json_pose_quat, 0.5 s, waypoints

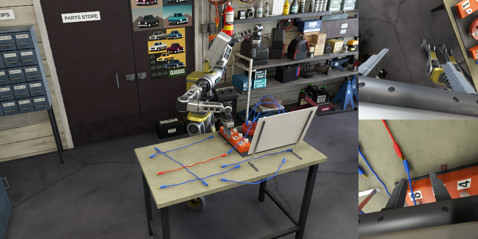R 317 -391 142, 1 7 -100, -69 72 4, 46. L 325 360 520, 0 0 -100, 0 -100 0, 110. Base. Camera 787 -2089 1151, -39 80 -45, 91 42 -4
{"right": {"position": [0.317, -0.391, 0.142], "rotation": [0.019, -0.370, 0.928, 0.031], "gripper": 0.046}, "left": {"position": [0.325, 0.360, 0.520], "rotation": [0.000, 1.000, 0.001, 0.001], "gripper": 0.110}, "base": [0.000, 0.000, 0.000]}

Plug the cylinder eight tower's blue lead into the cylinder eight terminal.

{"right": {"position": [0.344, -0.411, 0.075], "rotation": [-0.103, -0.367, 0.924, -0.041]}, "left": {"position": [0.325, 0.359, 0.520]}}
